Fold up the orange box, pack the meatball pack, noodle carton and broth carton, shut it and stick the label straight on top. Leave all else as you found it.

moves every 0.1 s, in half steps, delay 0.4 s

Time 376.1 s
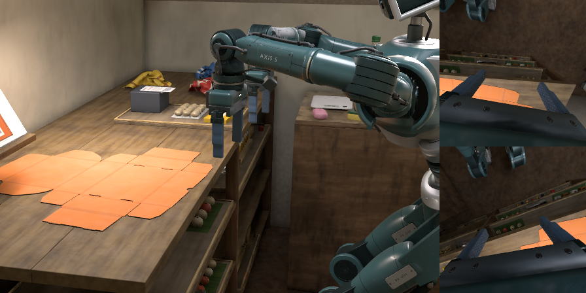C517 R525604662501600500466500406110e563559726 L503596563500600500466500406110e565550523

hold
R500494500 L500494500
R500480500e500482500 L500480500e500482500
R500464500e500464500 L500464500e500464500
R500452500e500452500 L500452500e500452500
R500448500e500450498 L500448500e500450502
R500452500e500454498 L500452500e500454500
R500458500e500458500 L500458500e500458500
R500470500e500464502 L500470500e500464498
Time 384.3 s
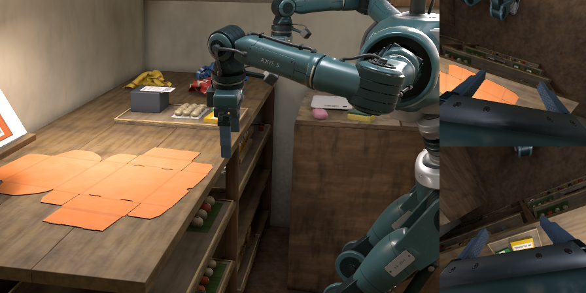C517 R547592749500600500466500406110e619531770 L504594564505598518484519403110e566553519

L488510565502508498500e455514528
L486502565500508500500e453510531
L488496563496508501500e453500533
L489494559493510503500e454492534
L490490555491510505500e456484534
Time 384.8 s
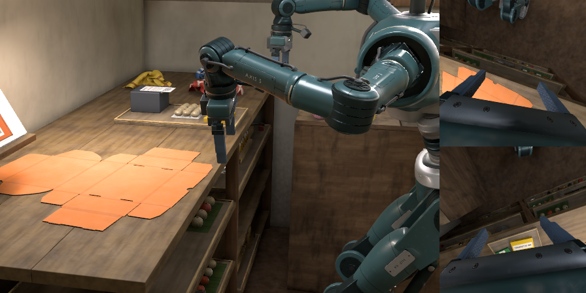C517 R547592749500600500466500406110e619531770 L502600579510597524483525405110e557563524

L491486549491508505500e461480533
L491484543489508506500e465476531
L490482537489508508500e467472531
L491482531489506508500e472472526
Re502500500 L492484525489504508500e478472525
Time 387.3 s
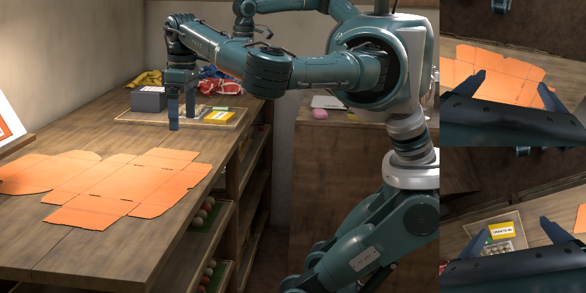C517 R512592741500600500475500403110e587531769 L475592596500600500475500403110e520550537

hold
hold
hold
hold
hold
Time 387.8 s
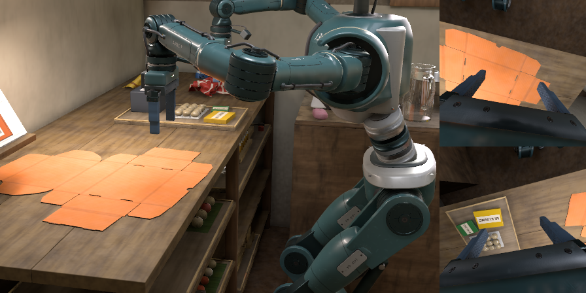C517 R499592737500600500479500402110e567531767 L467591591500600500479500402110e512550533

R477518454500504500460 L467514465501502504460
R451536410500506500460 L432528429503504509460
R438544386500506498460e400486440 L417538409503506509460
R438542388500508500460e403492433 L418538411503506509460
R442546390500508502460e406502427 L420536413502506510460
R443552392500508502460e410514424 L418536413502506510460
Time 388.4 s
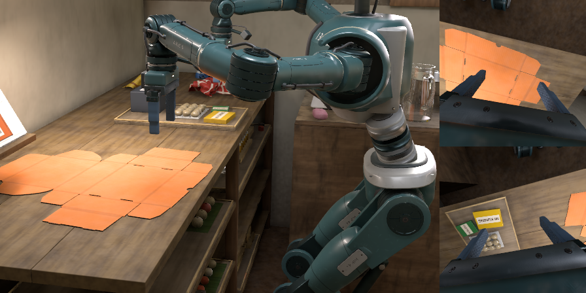C517 R497593734500600500478500403105e565531766 L464592589499600500478500402109e513550532

R446564399498508500460e419526423 L420542413502506510460
R449574409498508500460 L423548418502506512460
R460576427500506502460 L427560422502506512460
R472568447500504502460 L434570431502506510460
R484542473500502502467 L446572443501506508464
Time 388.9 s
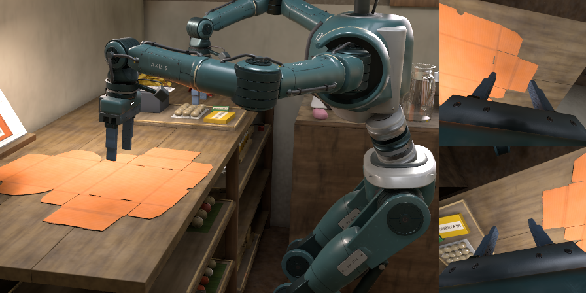C517 R481606705500600501472501404060e539530748 L442602565491600504473501404063e514554531

L460560460501504508500
R498500500 L479536479
hold
hold
hold
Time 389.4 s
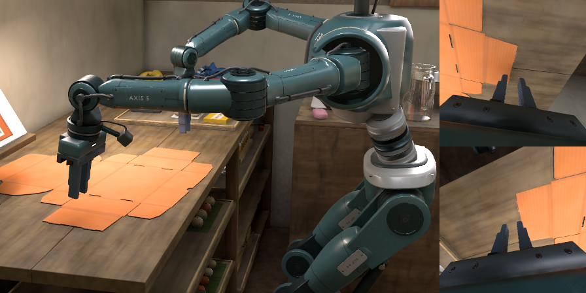C517 R472623688501600500467501405015e525540734 L424618546483598507468501405018e509561537

R503528505 L496528497
R507554507e496522501 L495554495
R507560507e494524499 L496560497
R504546503e494522497 L498546500
R502536500e496518497 L500534498
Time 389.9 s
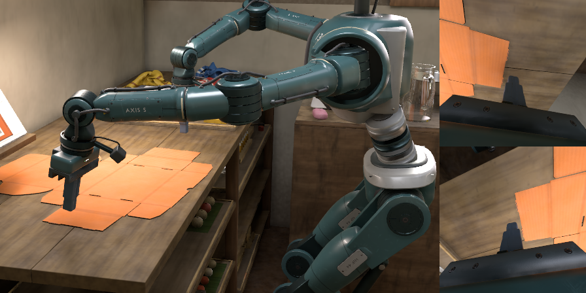C517 R472623688500600500467500405000e525540734 L422622543480598507467500406000e507563539

R500528502 L500526500
R500514502500502500500 L500514500
hold
hold
R497510495 L503510509
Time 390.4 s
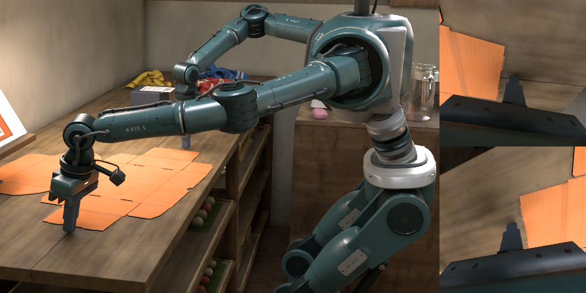C517 R473636689500600500467500405000e524546733 L421635542480598507467500406000e506568542

R496508489 L506506517
R492506485 L509502524
R491504478 L508500526e508492489
R493502479 L506498513e503490492
R495500481
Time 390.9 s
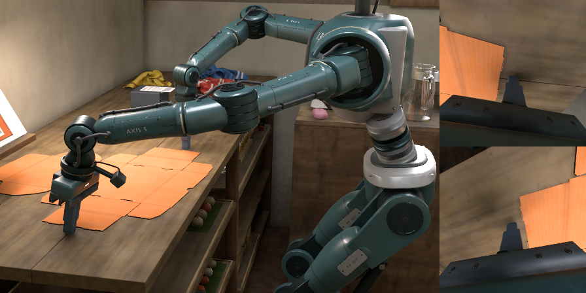C517 R473636689500600500467500406000e524546733 L421635542479598507467499405000e506568542

hold
hold
hold
R499500494 L499500504
R497500491 L501500508
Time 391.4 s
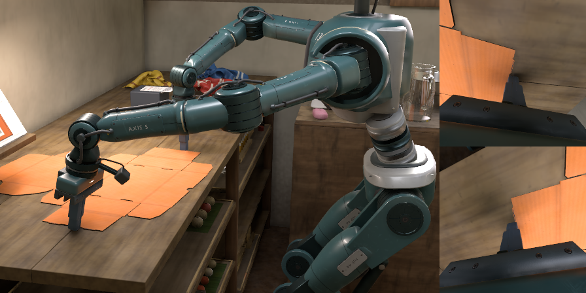C517 R472636685500600501467501406000e522547730 L423635546480598507467500406000e507567540

R497500491
hold
hold
R503500507498498502500 L511500520500500498500
R507500521498496502500 L524500532501498496500
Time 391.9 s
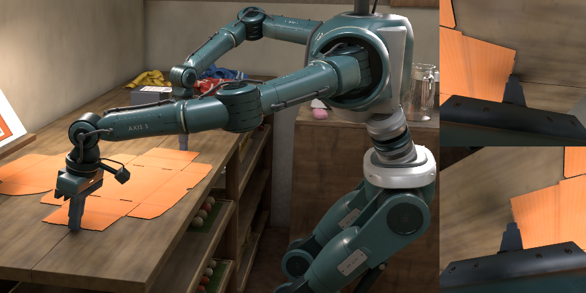C517 R472636685500600501466501406000e522547729 L423634546480598506468499405000e507567540

R513498534498496502500 L534500544501498494500
R517498545498496500500 L541500553499496492500
R519498551498494500500e526488542 L546500557500496490500
R520498556498492502500e528486543 L552500560500496490500
R522498558498494502500 L553500563500494488500
R521498560498494502500 L557500565500494488500
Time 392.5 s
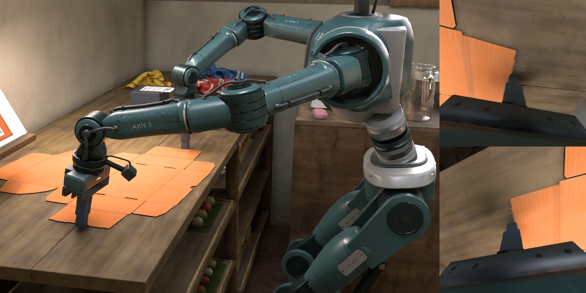C517 R474636689500600501468501405000e524546733 L427635550482598505469499405000e510566537

R521498560498494500500e539512552 L555500565500494490500
R522500558498494500500e543518553 L553502565500494490500e498492502
R520500554498494502500e538512544 L549500562500496488500
R517498547498494502500e535502536 L546500557501496490500
R515498537498494500500e525502524 L540500546501496492500
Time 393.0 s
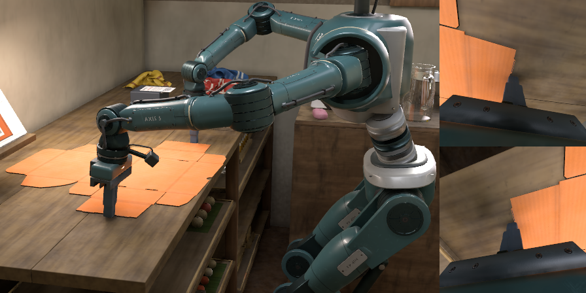C517 R479636705500600501473501404000e532544745 L440635564490600501474499403000e512565533

R510498528e520498517 L531498539503498492500
R504488513 L518490527503500494500
R500478500 L508480517
R498468490 L504470515
R498464484 L504464517
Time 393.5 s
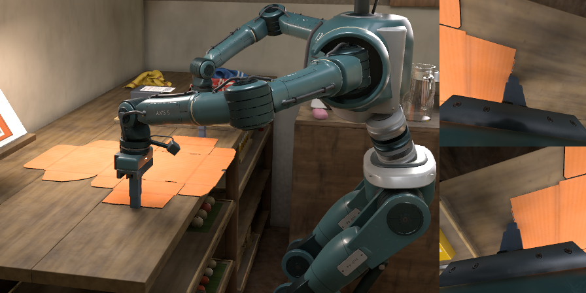C517 R485636720500600500478501402000e541547756 L452635577498600499479498402000e512564533

R497460479 L505460521
R496458473498498502500 L506460527
R493462469 L507464533
R495466469 L507468531
R505474495 L506474503
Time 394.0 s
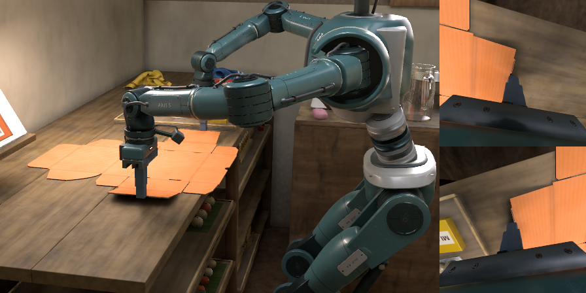C517 R486630722501600501478501402000e544544757 L454629580500600499479499402000e512562534

R519482521498496500540e529488521 L508482473502504500540
R530488513498478500540e529490521 L524490477502522500540
R536496487500460500540e518494513 L537496497500540500540
R526502476502450502540e506496503 L533502511500550500540
R511504477502448502540 L520504515500552502540
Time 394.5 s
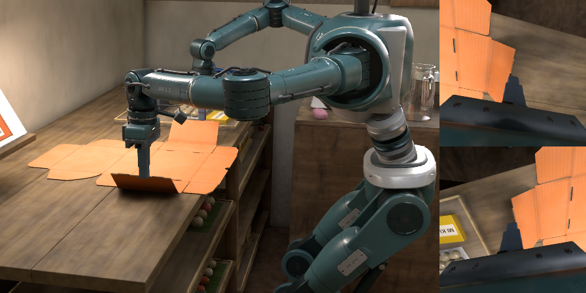C517 R485621717500600501479501402000e544540757 L456620584500600499479499402000e511560534

R503504480500448500540 L512504516500552502540
R501504482500450500540 L508504517500552502540
R501504482502450502540 L508504517500550500540
R501504480502448502540 L509504520500550500540e495494503
R499504478500448502536 L507504519500550502538
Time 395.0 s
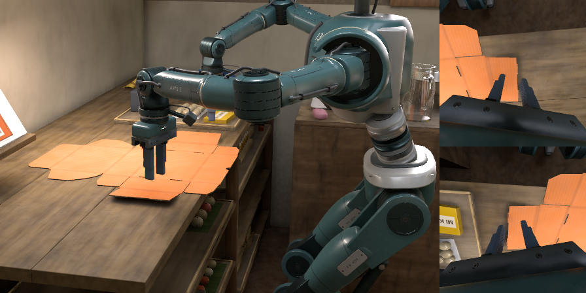C517 R492620715499600500513501401039e548539759 L463619583499600500447500415037e515559530

R499504478500450502500e491498493 L507504521500552502500
R499506478502450502500 L507506521500552502500
R497504477502448502500 L507506521500552502500
R499506480500448502500 L507504519500552502500
R499504480500450502500 L507504521500550502500
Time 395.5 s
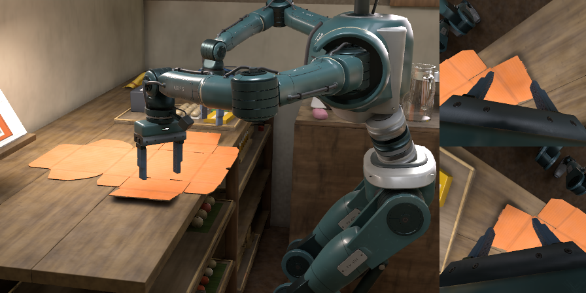C517 R492621710498600500557501418084e545540758 L465620588498600501414499448082e514559531

R499504478502448502500 L509504522500550502500
R497504477502448502500e488498488 L509506522500552502500
R499506478502450502500 L507506519500552502500
R499504478502450502500 L507504519500552500500
R499504478500448502500 L507504521500550500500
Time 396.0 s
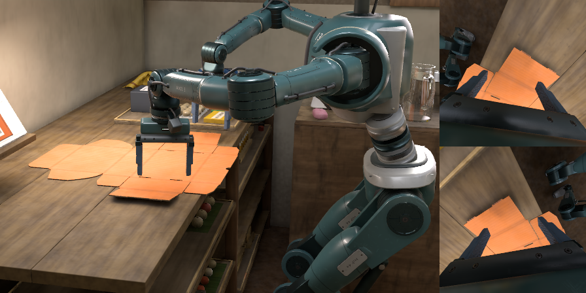C517 R491622704496600499588503453102e543541756 L467621594497600502400497494102e513560532

R499504480500448502500 L507506521500550502500e493496507
R499506482500448502500 L507506519500552502500
R499506482502450502500 L506506515500552502500
R498510484502452502500e489504490 L506510515500548502500
R498514484500458502500e489506490 L506514517500542502500
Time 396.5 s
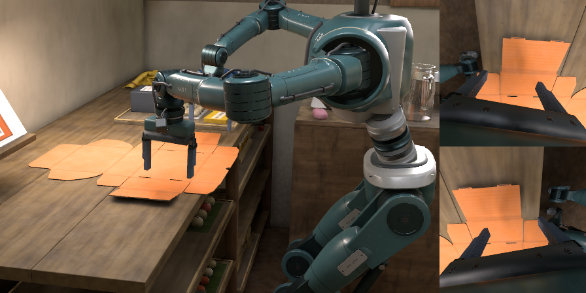C517 R491623698496600498600504499102e540542753 L469623599497600504409496540102e511561534

R498528488500474502500e489510490 L504528513500526500500
R499542492 L503540509
R499540496 L501540504
R500532498 L502532502
R500524500 L500524498
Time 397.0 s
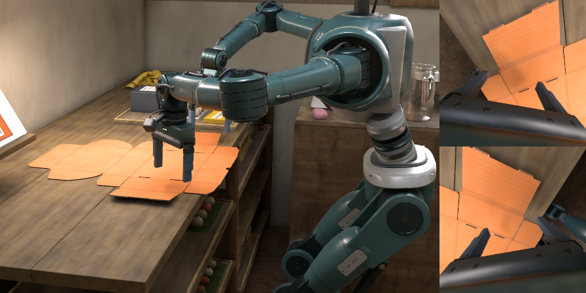C517 R491626693495600496590506543102e537544751 L471625604497600505436494576102e509561536

R500518500 L500518498
L498510500
R500508500
hold
hold
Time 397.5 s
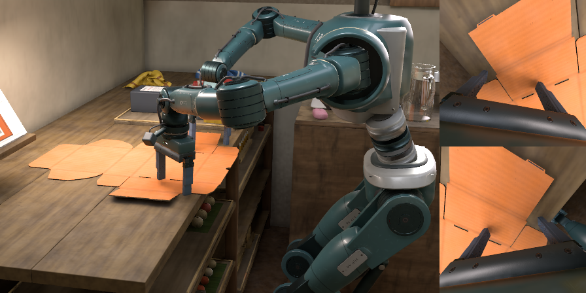C517 R490635692495600496588506547102e535548749 L471634605497600505439494579102e509565538

R500504490 L501502506
R499500480 L502500510
R498498471 L505500519
R498500475 L505500519
R496500487 L504500515
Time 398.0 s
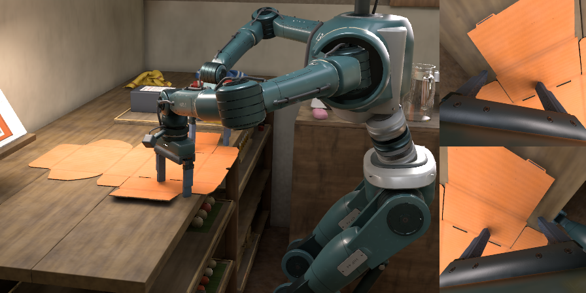C517 R490635692496600497588505547102e534549749 L471635605498600505438495579102e508565538

R498496488 L504496515
R498488490496502501500 L504488513
R498478488 L502478512506498501500
R496470485 L502470514
R496464483 L504466517
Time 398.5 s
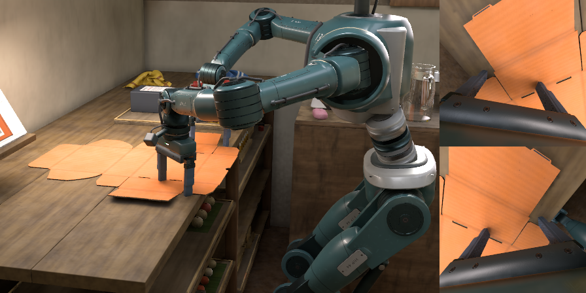C517 R490635689496600498588505547103e532549746 L472635606497600503439496579104e507565539

R495462479e499478494 L505464523e493480507
R495466479 L505468521e493484509
R500486498 L502486502
R503508521 L495508479
R505526531 L492526471
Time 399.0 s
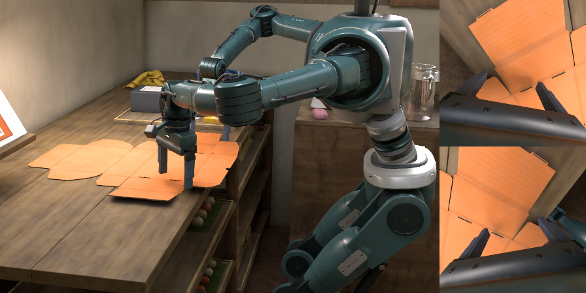C517 R490629688496600498588505548103e533546747 L472629607497600504440495580103e507564539

R505536523 L495536477
R501538504 L499540494
R495534491 L500534510
R494526483499498494500 L503528519499500494500
R496520483498500486500 L504520517496500485500
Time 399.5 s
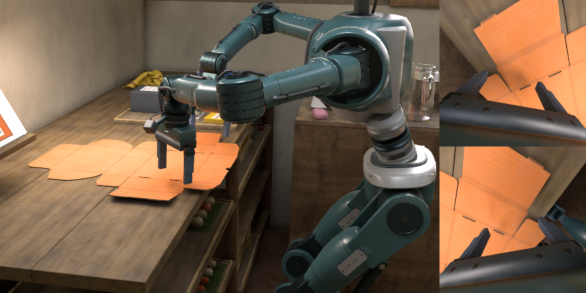C517 R490628690495600496588506547102e534545749 L471628606497600506439494579102e508562537

R496504485494506473500 L504506513494496473500
R498492488492512460500 L508494513492488460500
R498486484491522452500e471520461 L509488518489480452500
R499484480495530451500e469518453 L511486522485470451500
R500486476503540454500 L512486526480460457500e466502566
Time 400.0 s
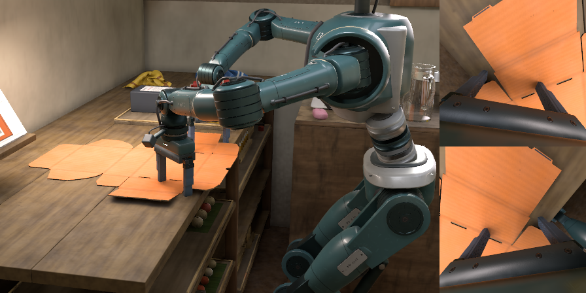C517 R490635689500600496588502547103e532550746 L471635607502600504439498579102e506566540

R498488471510548461500 L514490530475454466500
R499494467515556470500 L515496533473446478500
R501498468519560479500 L515500533475440488500
R501504470520560489500e496494489 L516506531480440497500e497506508
R502512472518556499500e502484502 L514512526485446506500e504496488
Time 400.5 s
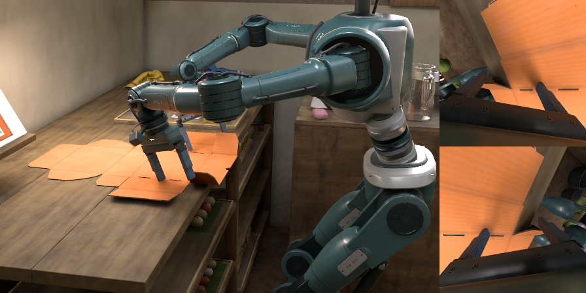C517 R490630686537592488590468529102e525554737 L473630609538592496429532563103e498565554

R502516474517552511500 L513518522490450515500
R503520478513550518500 L511522520495452521500
R503524482510546526500 L509526518502454529500
R502526486509540536500 L506528513506460537500
R503530490510532544500e513454510 L505532507510468544500
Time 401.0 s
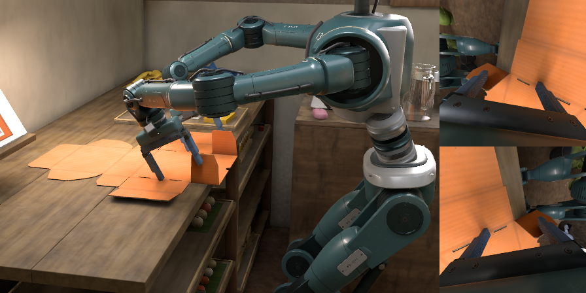C517 R489628678541589481587456477102e522553731 L475628617544590501411544514102e496565559

R505530495510522544500e508460501 L503532505512478544500
R507524497506512529500e504488503 L504524501508488529500
R506510499e501506504 L502512498503494509500
R500482502501508496500 L498484500496492497500
R489448506505512491500 L488450498493488495500
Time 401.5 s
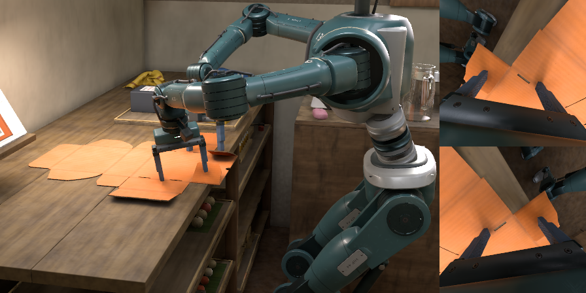C517 R488633673503598482581487442102e526543736 L476633622510598515403513481102e502564547

R466438525507514491500 L461438492490486497500
R449458545505514491500 L434458480491486495500
R437486557505514491500 L419484474491486493500
R434498561505512491500e493512493 L416496469491486493500e483490534
R434502563505512491500 L416502469493488495500
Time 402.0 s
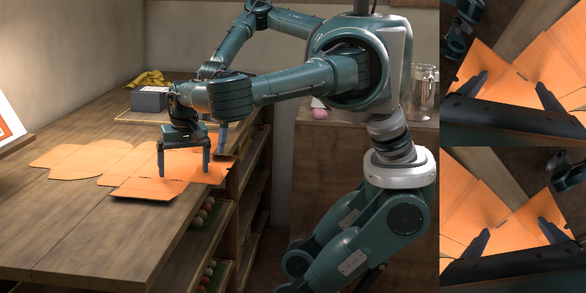C517 R487629673491599486576497435102e528539738 L476629622498599517404503472102e503562544

R432504563505512493500 L416506469493488495500
R436512559505512493500 L421512472493488495500
R448520551505510495500 L433518476492490497500
R467530531503506496500 L458530484
R486538512 L483540493498498500500
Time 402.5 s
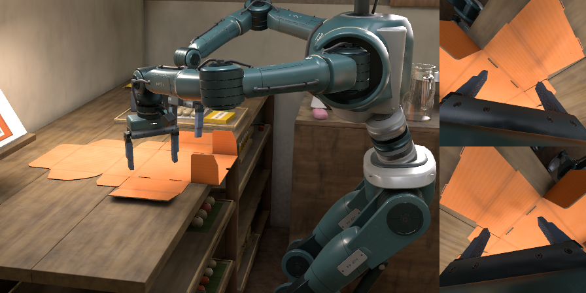C517 R471624688499600491567494426102e527541737 L455624615502600509408505460102e499559552

R496538501 L496540499
R500532500e495512493 L500532500
R500524500 L500524500
R500516500 L500518500
R500510500
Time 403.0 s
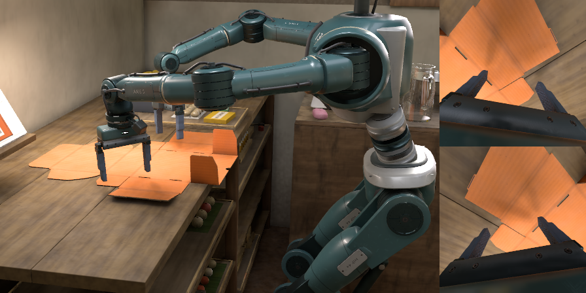C517 R460630698504600494562493421102e523550732 L441630610505600504412507454102e495563561

hold
hold
R506502489500502500500 L505502507
R510500477 L510500514500502498500
R506498473498502498500 L511498520
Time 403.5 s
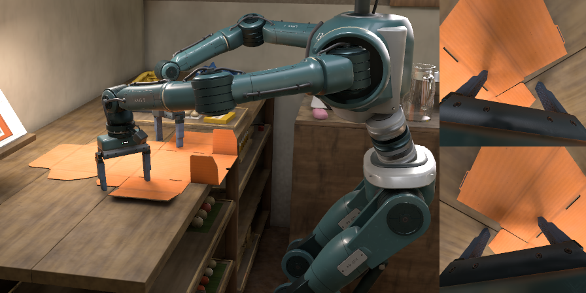C517 R460635698503600494562494421102e522552731 L441635610504600504412505453102e495565562

R499498478 L509498522502502498500e497494508
R496500485
R498498486 L502496512
R500490486 L502488512
R500478488496496501500 L502480512
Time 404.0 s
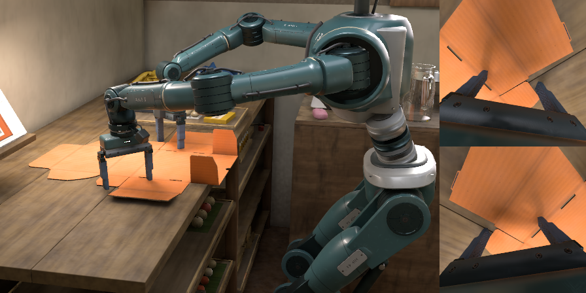C517 R461635695503600495561495421102e522551730 L442635612505600503411505454103e495565562

R498470486 L504470515
R499466482 L505466519
R497464477e501476494 L507464523
R497468477 L507466523
R503486496 L502484502
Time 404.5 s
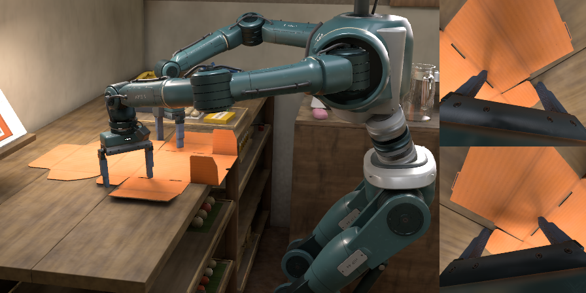C517 R461633695503600496559495419103e522551730 L442633613505600503412505453103e495563563

R507508521 L497508479
R508526529 L492528471
R505536523 L495536477
R501540504 L499538494
R497536491 L501536508500500502500
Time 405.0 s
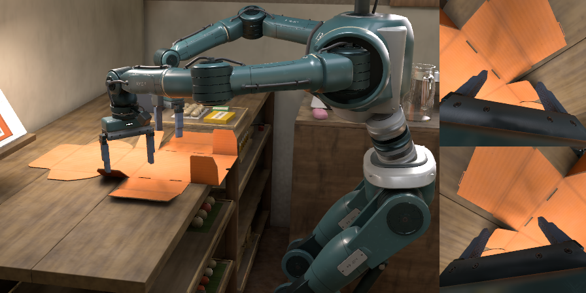C517 R461625692503600495559495420102e522546729 L443625615504600503412505453102e494560562

R496528483501502506500 L503528519501500506500
R494518483504502515500e499492496 L504518517502498512500
R496504485506494527500e507468509 L502504512506504527500e512490463
R496494485508486538500e516466525 L498492512508512542500
R495488481514478545500e518472527 L500488516507522548500
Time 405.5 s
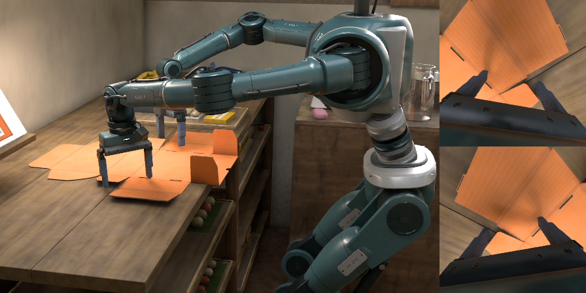C517 R462634696503600494560494421102e522551732 L442634611505600504411506454102e495564561

R493486477515470545500e515484522 L499486518503530547500
R494488473520460539500e508490511 L499486522497540544500
R492490471524452530500 L500488526490546539500
R491496468526444518500 L501494531483554530500
R489502468527438508500e495508493 L501500533479560521500
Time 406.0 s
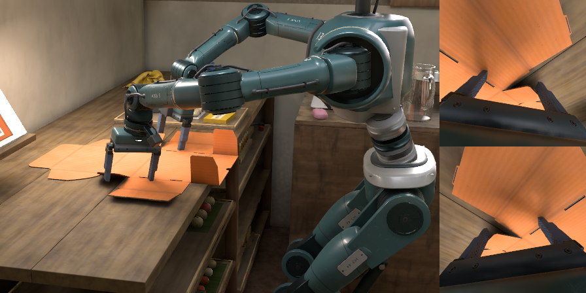C517 R461632694476597502564518425103e525544735 L442632614477597509410483460103e499562552

R490508470522440499500 L499508530479560507500
R490514474516446490500 L498512526480556497500
R491518478511448481500 L499518522483552489500
R491522480506450477500 L499522520485550481500
R490526484499454469500 L500526516486546470500
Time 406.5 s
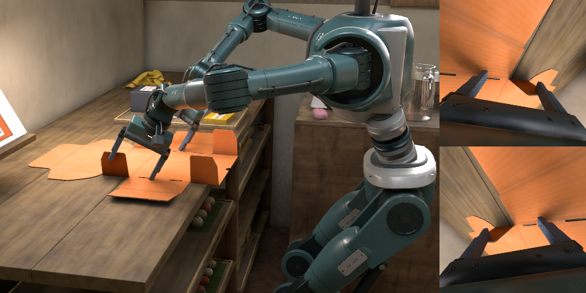C517 R458628687452587505581547465102e526542735 L443628621454587517412453503102e501560547

R490528488494462463500 L498530514488540462500
R491530493490470456500 L499532510491530454500
R493532495489478454500 L501532506491520452500
R497524495491486468500 L501524504495512467500
R498514500496494489500 L500516502
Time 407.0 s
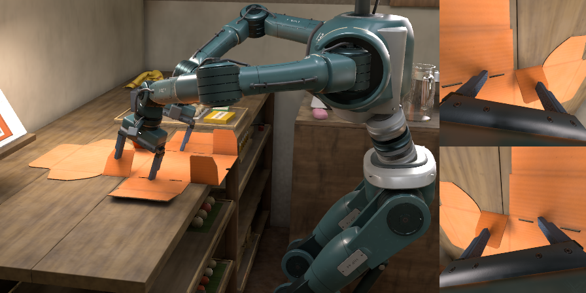C517 R457630681470595491595530508102e523547732 L444630627477595521418469548102e497559556

hold
R498514498
hold
R500510498500500498460
R516486488504506503460 L500520502
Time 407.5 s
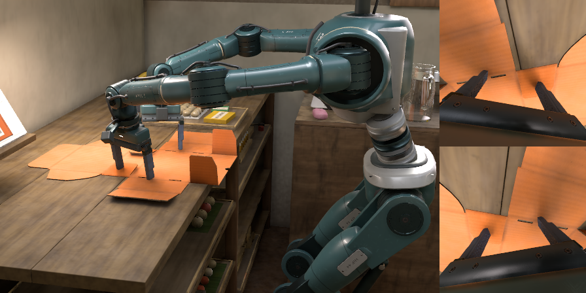C517 R456634679502598481597502523102e519559722 L444634629510598516422497562102e492564571

R538454477507516509460e517434537 L500530502
R556436464508522517466e520414539 L500532498
R568448454508522517500e521414523
R575466445508522517500
R578478441508524517500
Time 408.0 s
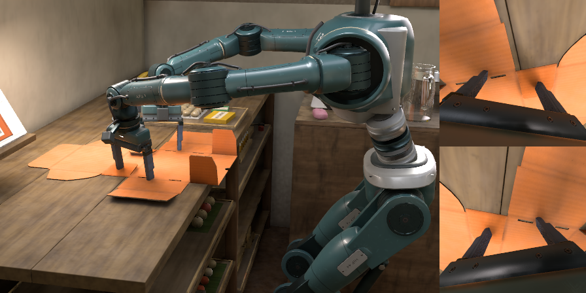C517 R457634678500598482598504521090e519557724 L443634629509598517422496562102e493564570

R578490441508524517500
R580496441509524518500
R579512447509524518500e493458426
R578530453508524517500e489476415
R573546460508522515500
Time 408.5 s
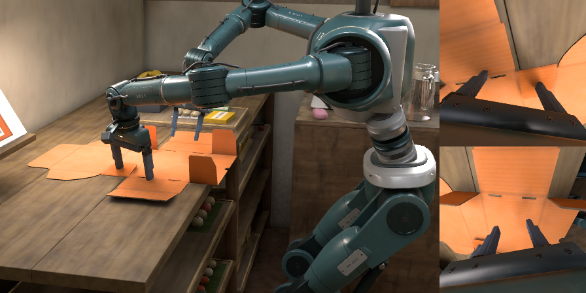C517 R475621666480598492598521502056e524536728 L443634629509598517422496562102e492564571

R562556467506520513500
R540560478503514509500
R516556490
R490538500500502500500
R471516506
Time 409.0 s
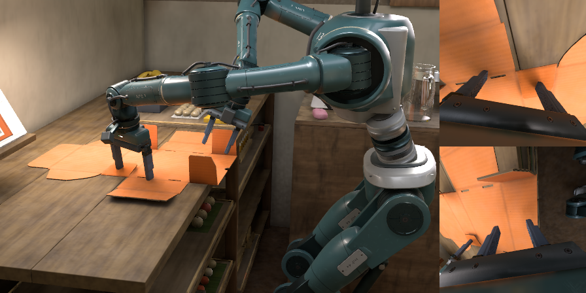C517 R497625652462592505591538485056e521528709 L443634629509598517422496562102e492564571

R473494506
R485480504
R490468500499500496500e508474511
R486464502497500491500e511470520
R479462503497500481500
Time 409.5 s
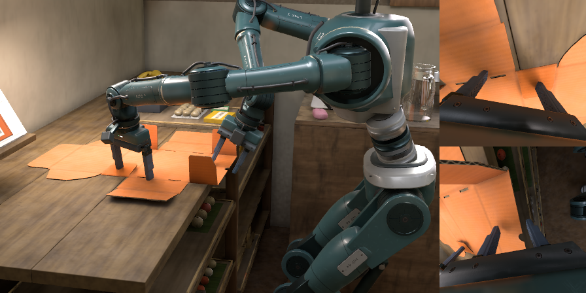C517 R500635649458590509588543480056e518535700 L443634629509598517422496562102e492564571

R473466504494500471500 L502532498497502495500
R463468505491500466500
R457474506489500464500
R450484507491500466500
R448498508492500471483
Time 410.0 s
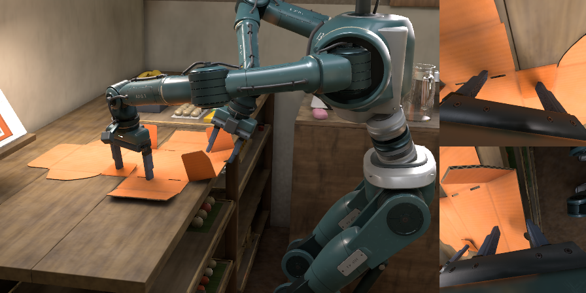C517 R497628650466594508591535480057e520530705 L443634629509598517422496562102e492564571

R452512507494502483500
R462518508497502493469
R479516505500500500500
R490514502502500502473
R498514500
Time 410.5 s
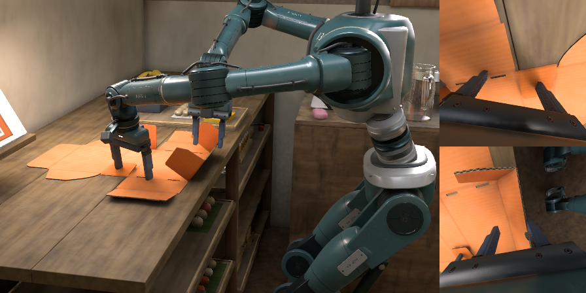C517 R489621652498600501598503479055e519537714 L443634629508598517422496562102e492564571

R504506499500500502482
R506504499
R504504501
R504508501 L505520497
R504514501e499500496 L505504497
